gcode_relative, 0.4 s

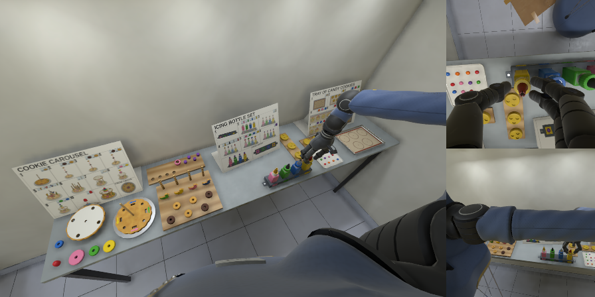R 557 -630 123, 0 1 -100, 2 100 1, 35, tips 0 -30 177, 15 28 178, -15 28 178. Base. Head -15 50. Camera 137 -22 885, 61 -16 -77, -26 -97 0

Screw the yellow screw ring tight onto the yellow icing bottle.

G91 G1 X1.3 Y0.4 Z0.1 A-0.1 B-0.4 C41.7 S35.5
